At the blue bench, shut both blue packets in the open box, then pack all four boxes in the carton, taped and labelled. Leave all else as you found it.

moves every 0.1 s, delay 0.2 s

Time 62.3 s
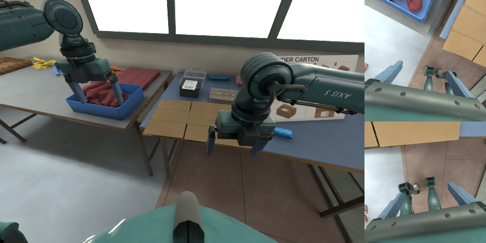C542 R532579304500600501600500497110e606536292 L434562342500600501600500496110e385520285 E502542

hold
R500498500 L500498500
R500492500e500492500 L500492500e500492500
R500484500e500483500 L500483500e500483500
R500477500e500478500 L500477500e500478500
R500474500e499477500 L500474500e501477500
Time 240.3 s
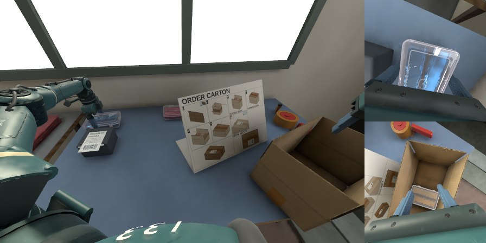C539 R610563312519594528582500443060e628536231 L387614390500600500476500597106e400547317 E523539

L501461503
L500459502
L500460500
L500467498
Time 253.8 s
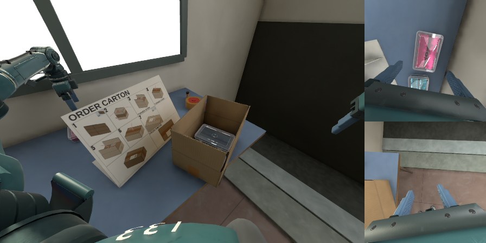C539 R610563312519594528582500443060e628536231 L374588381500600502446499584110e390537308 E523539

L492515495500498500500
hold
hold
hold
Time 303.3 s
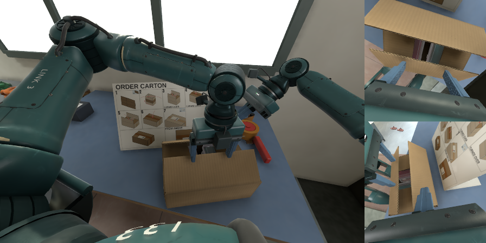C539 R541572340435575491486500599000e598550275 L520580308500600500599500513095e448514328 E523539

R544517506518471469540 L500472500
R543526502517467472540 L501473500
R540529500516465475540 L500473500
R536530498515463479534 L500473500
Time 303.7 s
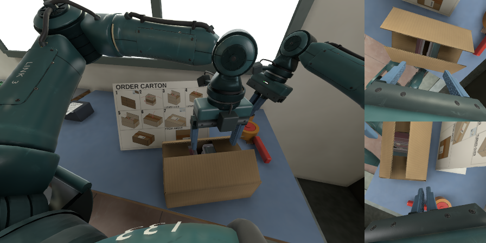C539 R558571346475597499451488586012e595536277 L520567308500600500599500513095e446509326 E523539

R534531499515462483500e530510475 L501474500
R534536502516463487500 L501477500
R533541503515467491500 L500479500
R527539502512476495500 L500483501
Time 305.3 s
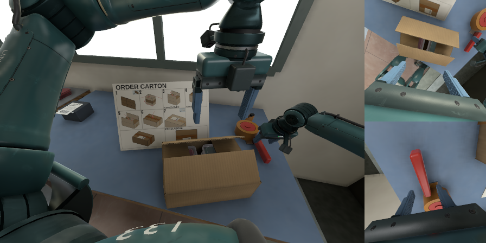C539 R587613351502593537400500505055e613554260 L520547308500600500599500513095e446502322 E523539

R501514506501501499500
R501513505
R500509504500500500500
hold
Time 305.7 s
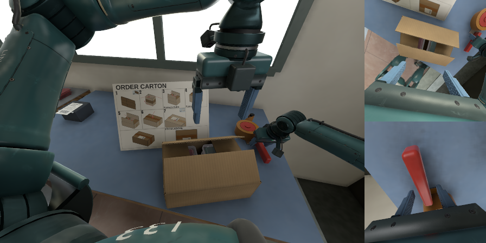C539 R587621355502593538400500506055e610559262 L520547308500600500599500513095e446502322 E523539

hold
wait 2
R500500500500500500460
R500500500500500500460
R500500500500500500460
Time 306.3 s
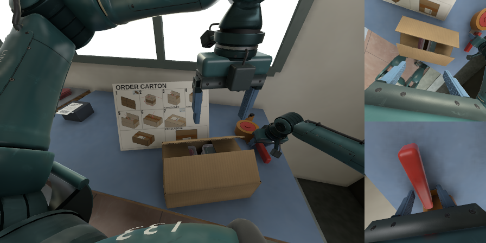C539 R587622355502593537400500506055e609560263 L520547308500600500599500513095e446502322 E523539

R500500500500500500460
R500500500500500500466
hold
hold
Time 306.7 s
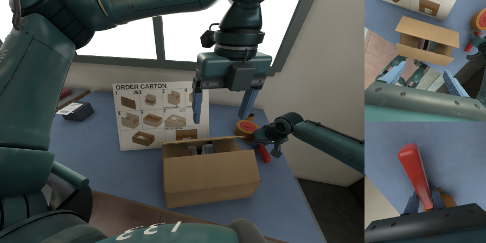C539 R587622355502593537400500506029e609560263 L520547308500600500599500513095e446502322 E523539

hold
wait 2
R500483500e503488501 L500500500500500500495
R500466500 Le499498498
R500456502
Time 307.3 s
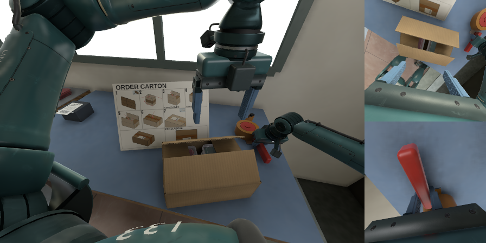C539 R587622355502593537400500505022e609560263 L520547308500600500599500513095e446502322 E523539

R499455499
R496453492
R493450484
R491450480
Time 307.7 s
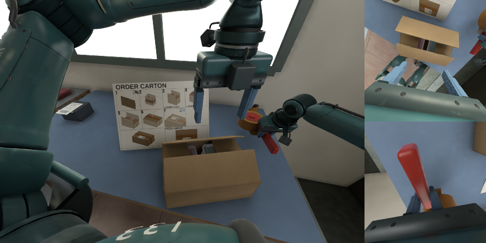C539 R587603354502593536400500506022e611551263 L520546308500600500599500513090e446501321 E523539

R491450479
R491450480e507476490
R491451481e506477490
R493460484e504482492
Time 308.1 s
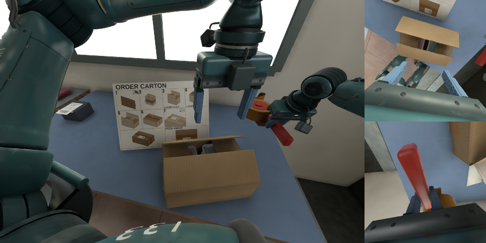C539 R584585346503593537400501506022e615542258 L520546308500600500599500513090e446501322 E523539

R495471488e502487495
R497486494e501493497
R499494499
hold
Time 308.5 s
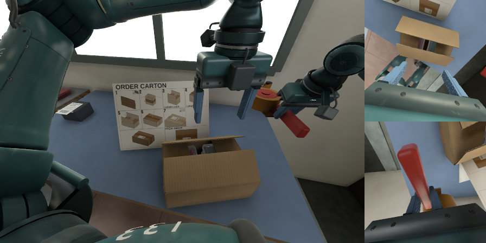C539 R581567339502593537400500506022e617534255 L520546308500600500599500513090e446501322 E523539

hold
hold
R500493500502500501500e501496499 L500495500e500494500
R500485500e501488499 L500487500e500486500
R500480500502500500500e501481499 L500481499e500481500
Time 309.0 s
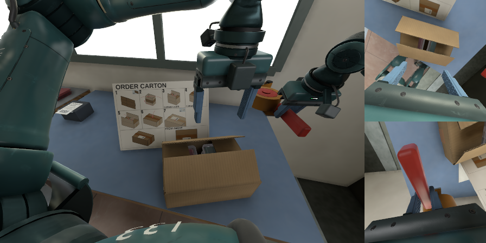C539 R581567339502593536400500506022e617533255 L520546308500600500599500513090e446501321 E523539

R499480500e500480500 L499481499e500481500
R500485500e500485500 L499486500e500485500
R500492500 L500494500
hold
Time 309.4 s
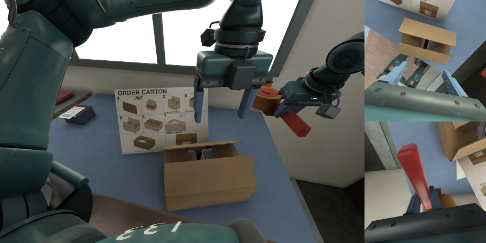C539 R581567339502593537400500506022e617534255 L520546308500600500599500513090e446502321 E523539

L500500500
hold
hold
hold
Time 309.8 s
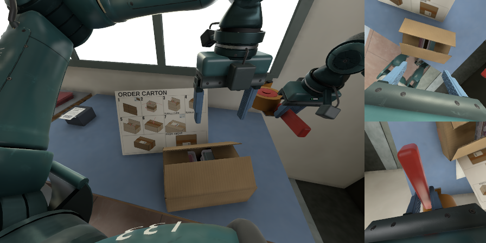C539 R581567339502593537400500506022e617533255 L520546308500600500599500513090e446501321 E523539

B498502498
B495506494
B491511490
B488516487
B485520483
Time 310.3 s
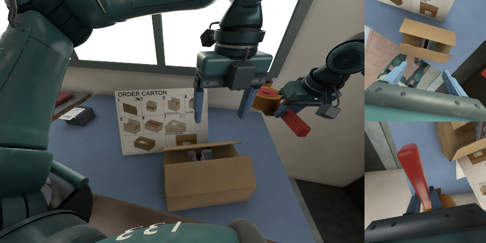C539 R581567339502593537400500506022e616533254 L520546308500600500599500513090e446501321 E523539

B483523479
B480526476
B478529474
B476532471
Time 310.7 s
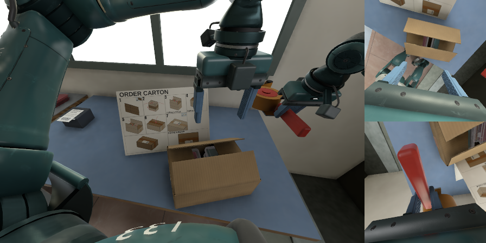C539 R581567339502593537400500506022e615533253 L520546308500600500599500513090e445501321 E523539

B474535469
B473536468
B472537467
B472538466
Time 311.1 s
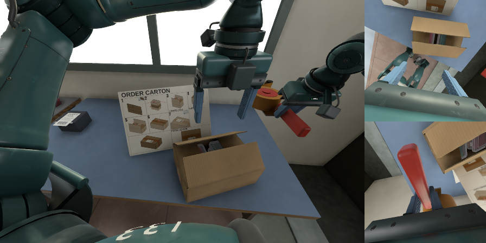C539 R581567339502593537400500506022e617533255 L520546308500600500599500513090e446501321 E523539

B472538465
B472537467
B473536468
B474535469
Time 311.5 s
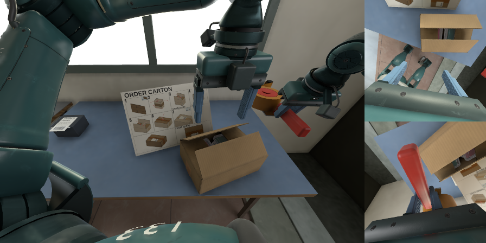C539 R581567339502593537400500506022e617533255 L520546308500600500599500513090e446501321 E523539

B475533470
B477530473
B480527476
B483523479
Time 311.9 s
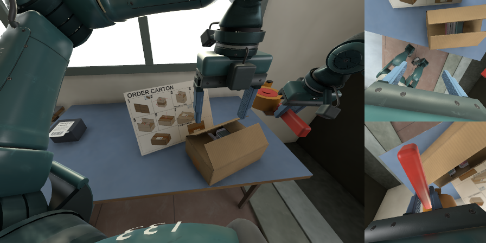C539 R581567339502593537400500506022e617533255 L520546308500600500599500513090e446501321 E523539

B485520482
B488516486
B491511489
B494506494
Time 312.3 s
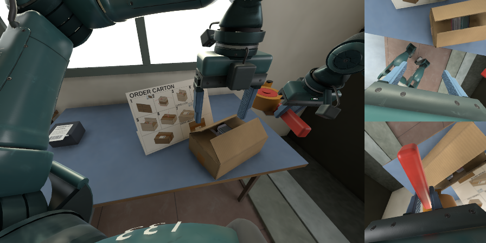C539 R581567339502593537400500506022e617533255 L520546308500600500599500513090e446501321 E523539

hold
hold
hold
hold
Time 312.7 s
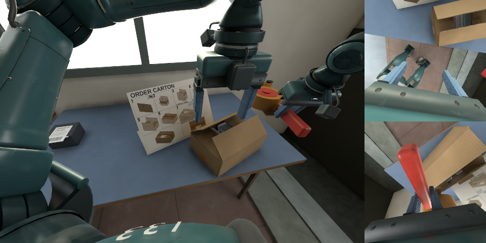C539 R581567339502593537400500506022e617533255 L520546308500600500599500513090e446501322 E523539

hold
R500498505500506506500 L502504504500504499500
R501497511499512513500 L504508510500509498500
R502496516498518519500 L505510514501511498500
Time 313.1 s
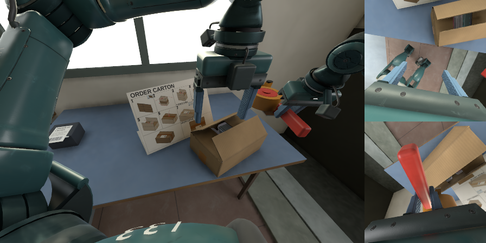C539 R581567339502593537400500506022e617533255 L520546308500600500599500513090e446501321 E523539

R503494519498521523500 L506510514501512497500
R503493520497522524500 L507512515501514497500
R503494521497523524500 L507513518502515497500
R502493522497523524500 L507514519502516497500
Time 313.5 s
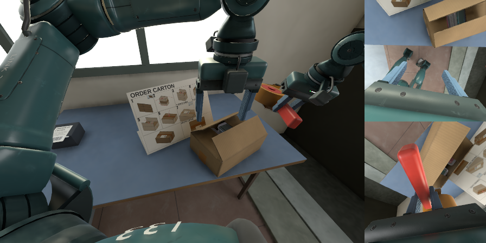C539 R581565345486593534408475531022e615536259 L522550313503600501600497497090e446506324 E523539

R503493522497523523500 L507514518502516497500
R503492522498523523500 L507514518502515498500
R503492522498522523500 L507514518502515498500
R504492523497522524500e494503506 L508514518503515498500
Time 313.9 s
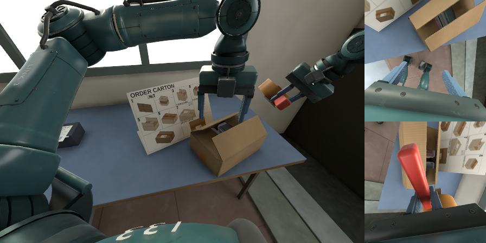C539 R582564354467587535435452558022e611539263 L525556321507600501597493476090e446512327 E523539

R504492523497523524500 L507514518503515498500
R506492523497523523500 L507514518503515499500e503508503
R506492523497523523500 L507514518504515499500e504506502
R505492523497523523500 L507514518504515499500
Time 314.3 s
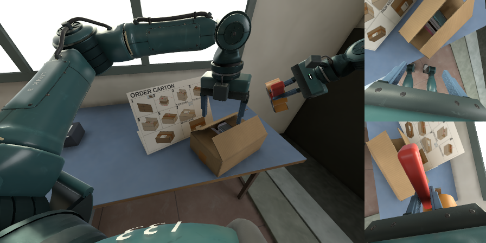C539 R584561364450574545480440577022e608541267 L528562329511599503588492454090e448518329 E523539

R506492523497522523500 L506513518503515500500
R507492523497522523500 L507513519503514500500
R507492523497523523500 L507514518504514500500
R507492523496523523500 L506512515504513500500
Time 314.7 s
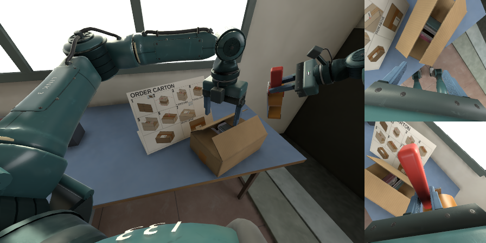C539 R587558375444556561535449579022e605544269 L532569338513599505573494432090e450521331 E523539

R507492522496522523500 L504510513503511500500
R506494518498518519500 L503508512502508500500
R505496513499513513500 L503507510502507501500
R503497507499507506500
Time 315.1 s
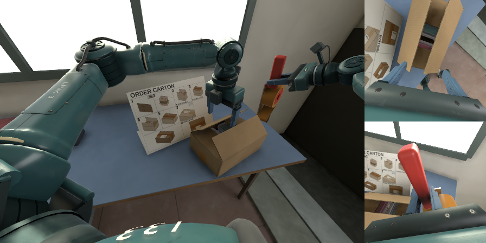C539 R590555385450541576575475562022e603547271 L534574345513599507558498419090e452525332 E523539

hold
hold
hold
L500514500
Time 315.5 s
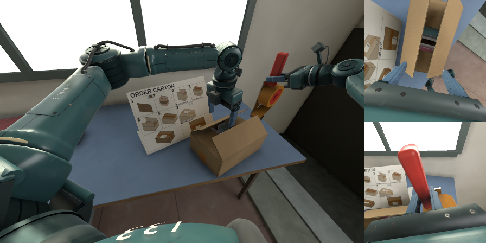C539 R591554389455537582584486552022e603548271 L535576348513599508553500415090e454526332 E523539

L500529501
L500534501e499512502
L500533500
R500498499500500500500 L500533500
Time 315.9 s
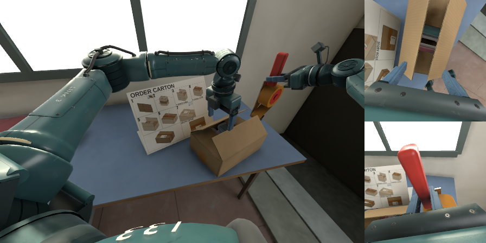C539 R591554389455537582584486552022e603548271 L535580348513599508553500415090e454530332 E523539

L499533500
L499527500
L499524500
L499521499
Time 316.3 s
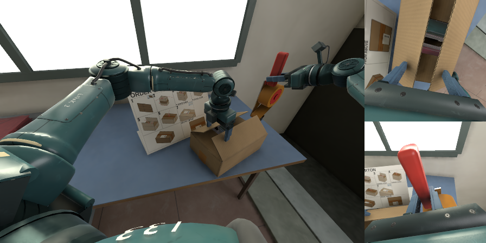C539 R591554389455537581584486552022e603548271 L536595349513599508553500415090e454535333 E523539

L499519500
L499514499
L499509499
hold
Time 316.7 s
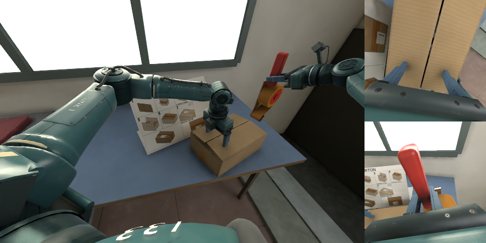C538 R591554389455537581584486552022e603548271 L536604349513599509553500415089e454540334 E523539

L499506500
R500501500
R496511498
R493521497e507513493
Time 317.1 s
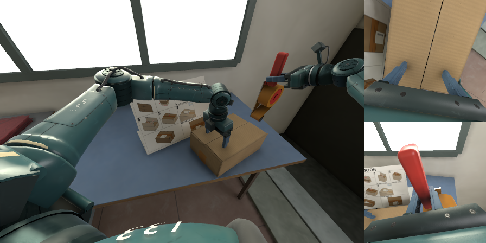C538 R591554389455537581584486552022e603548272 L536604349513599509553500415089e454540334 E523539

R492526496e508513492
R492525495
R491522494
R490516494
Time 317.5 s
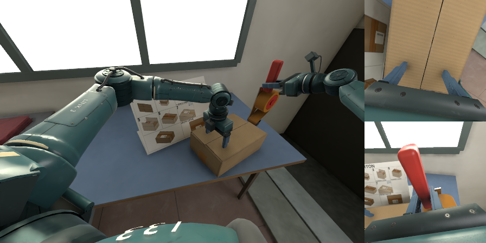C538 R589560388455537582584486552022e605553269 L536605349513599508553500415089e454540334 E523539

R490508495
R492503495500499500500
R492500495
R491500495
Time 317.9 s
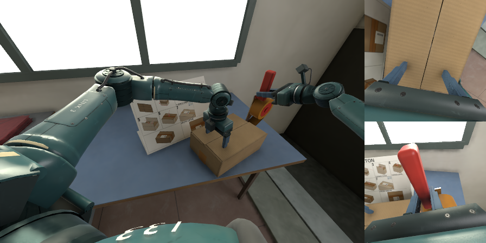C538 R584569385455537582584486552022e608558265 L536605349513599508553500415089e454540334 E523539

R492500496
hold
hold
hold
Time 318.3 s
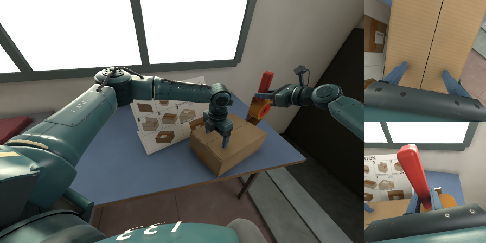C539 R582569384456536582583482552022e609558263 L536605349513599508553500415089e454540334 E523539

R496494498498500503500
R494488498499500502500
R492484497500500500500
R491485495500500500500
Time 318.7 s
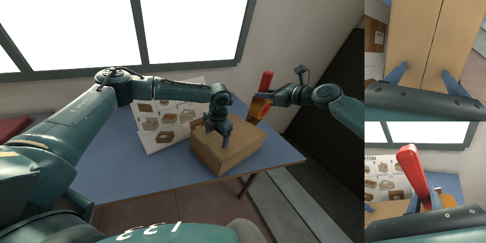C539 R582568383456536582583482552022e610558263 L536605349513599508553500415089e454540334 E523539

R491485495500499499500
R490486495500499499500
R490488495501500499500
R489491494502500498500e505492496
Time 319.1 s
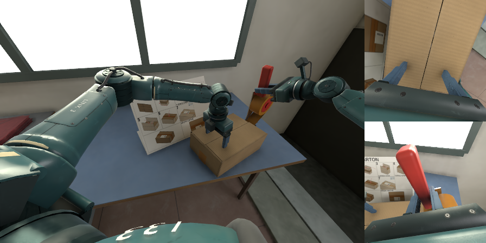C539 R579561382458536583582475552022e611554262 L536605349513599508553500415089e454540334 E523539

R488493493502500497500e506490494
R487494493502500497500
R488496493502500497500
R488499493502499497500
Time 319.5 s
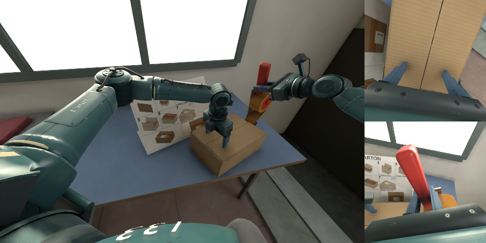C539 R575558379461535585580466550022e614551260 L536605349513599508553500415089e454540334 E523539

R488499493501499497500
R487500493501500498500
R485501492501500499500
R484502490500499500500
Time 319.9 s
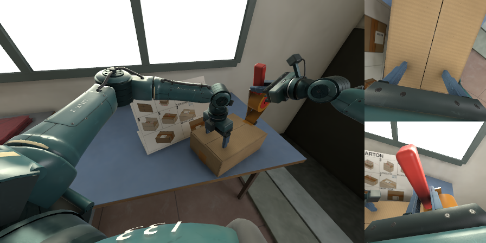C539 R570557376464534587577458548022e615548258 L536605349513599508553500415089e454540334 E523539

R482503489499499501500
R482505489499500500500
R482506489500500499500
R483506490500500499500e499504501
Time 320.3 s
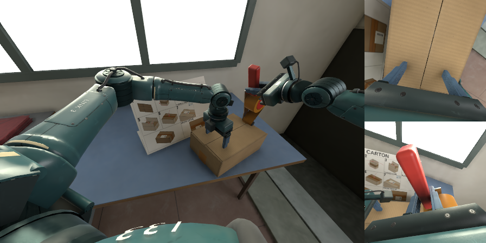C538 R564556372464532588575454547022e617548257 L536605349513599509553500415090e455540334 E523539

R489506494e500501500
hold
hold
hold
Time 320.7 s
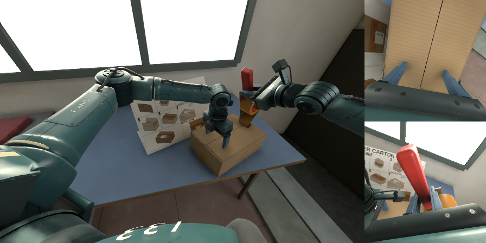C538 R558557368465531588574451547022e617549256 L536605349513599509553500415090e455540334 E523539

L500493503499503500500
L501483506499508500490
L499482512500519499500e497493500
L495490516500531499500e494497500
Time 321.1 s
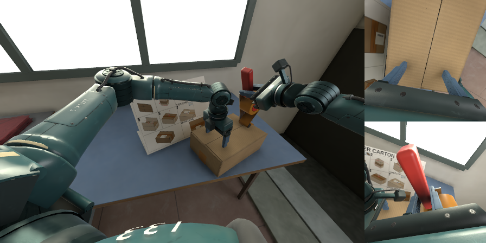C539 R558557368465532588574451547022e617549256 L536603349513599508550500414089e455540334 E523539

L493497519500536499500
L492499519500538500500
L492500518500539500500
L492501518500539499500
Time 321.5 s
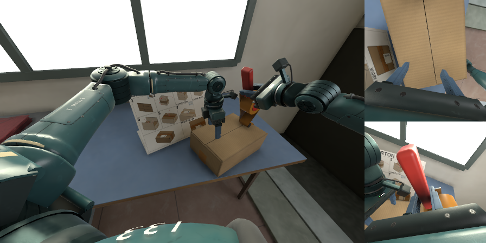C539 R558556368465532588574451547022e617548256 L534598355516599502514499401080e453539334 E523539

L491502518500539499500e506504499
L492503517500536499500
L494508513501528499500
L496514508501517500500
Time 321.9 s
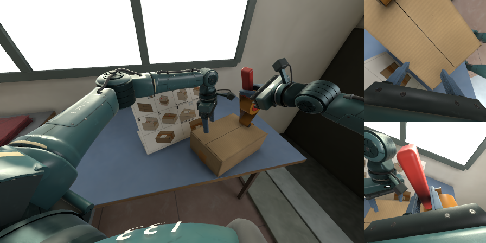C539 R558557368465532588574451547022e617548256 L530599363515598492456499410080e455542334 E523539

L498517504500508500500
L500517501
L500511500
hold
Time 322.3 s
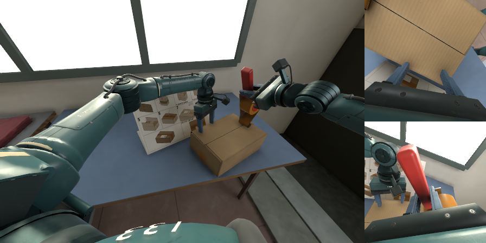C539 R558557368465532588574451547022e617548256 L528605367513598488432500427080e458546333 E523539

hold
R490506495499501500500
R479507488500500498500
R473507484500500498500
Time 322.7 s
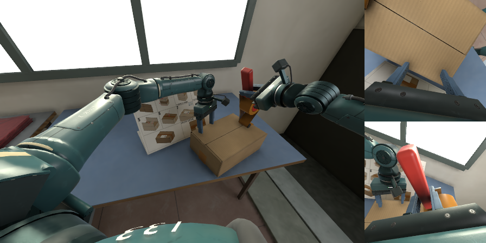C538 R557557368465531588574451546022e617549256 L528605367513598488432500427080e458546334 E523539

R474507485500500498500
R474507485500500498500
R474507485500500499500
R474506485500500499500
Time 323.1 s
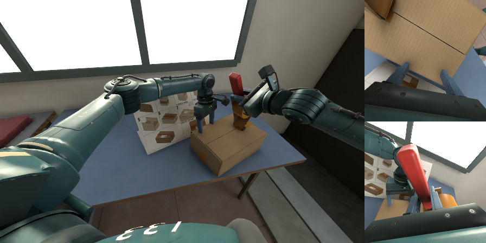C538 R547558362467530589571446545022e616553257 L528605367513598488432500427080e458546334 E523539

R474507485500500498500
R473507485500500498500
R474506485500500498500
R474506485500499498500
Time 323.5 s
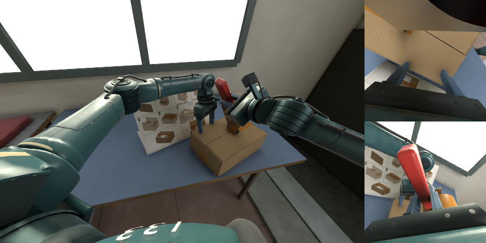C538 R536559355469529590569442543022e613557260 L528605367513598488432500427080e458546333 E523539

R474506485500499498500
R473506485501500499500e486505512
R473506485501500499500
R474506485500500498500
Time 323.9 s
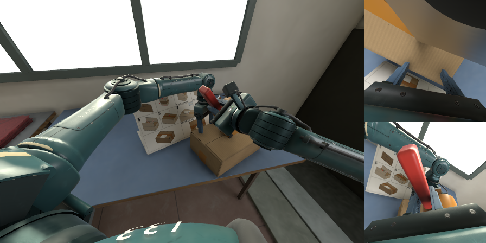C538 R524560347470528591566437541022e608560265 L528605367513598488432500427080e458546333 E523539

R474506485500499498500
R474505485500499499500
R474505485500500499500
R474505485500500498500
